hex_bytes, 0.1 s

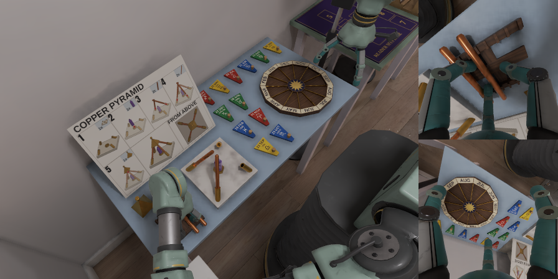R 381 630 663, 0 100 0, -74 0 -67, 142, tips 0 -82 147, 71 41 147, -71 41 147. L -142 855 264, 0 100 1, -74 1 -67, 46, tips 0 31 146, 27 -15 146, -27 -15 147. Base. Camera 876, -6 84 53, 100 7 0

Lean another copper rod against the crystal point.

800800800800800800000800800800800800800800800800800800800800800800BCB80079D80F7C182480C84C8257FF800800800
